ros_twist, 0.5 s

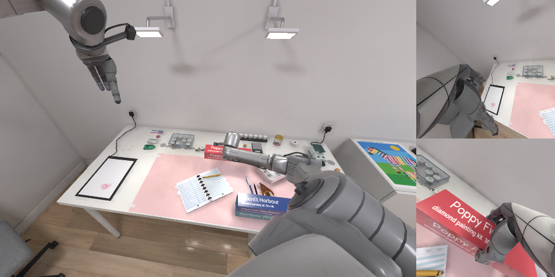R 615 -582 153, 1 -1 -100, 70 -71 1, 68, tips 11 7 134, 25 91 136, 7 92 135, -11 92 131. L 679 -103 670, 0 0 -100, -100 0 0, 104, tips 9 10 133, 25 -112 135, 6 -113 135, -11 -113 131. Camera 125 -55 876, 61 -46 -65, -60 -80 0

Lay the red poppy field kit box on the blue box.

right_twist: {linear: {x: -0.214, y: 0.036, z: 0.077}, angular: {x: 0.00, y: 0.00, z: 0.00}}
right_gripper: {position: 0.053}
right_thumb: {thumb_x: -0.002, thumb_y: -0.012, thumb_z: 0.004}
right_index: {index_x: 0.000, index_y: 0.007, index_z: 0.001}
right_middle: {middle_x: 0.001, middle_y: 0.002, middle_z: 0.002}
right_ring: {ring_x: 0.000, ring_y: 0.000, ring_z: 0.000}
left_twist: {linear: {x: 0.000, y: 0.001, z: 0.000}, angular: {x: 0.00, y: 0.00, z: 0.00}}
left_gripper: {position: 0.104}
left_thumb: {thumb_x: 0.000, thumb_y: 0.000, thumb_z: 0.000}
left_index: {index_x: 0.000, index_y: 0.000, index_z: 0.000}
left_middle: {middle_x: 0.000, middle_y: 0.000, middle_z: 0.000}
left_ring: {ring_x: 0.000, ring_y: 0.000, ring_z: 0.000}
